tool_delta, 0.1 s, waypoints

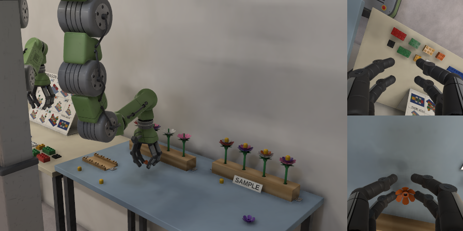R -100 629 1439, 1 100 0, -90 0 43, 22, tips 18 -20 146, 18 18 145, -18 24 147, -18 -24 147. L -583 477 1718, 0 100 0, -96 0 28, 36, tips 18 26 147, 18 -26 147, -18 -25 147, -18 26 147. Base. Camera 1453, 0 29 96, 100 -1 0

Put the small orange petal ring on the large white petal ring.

R465494432500501491501t500500500i500500501m500494499r500506499 L500501500500500501500t500500501i500500500m500500500r500500500 B500500500
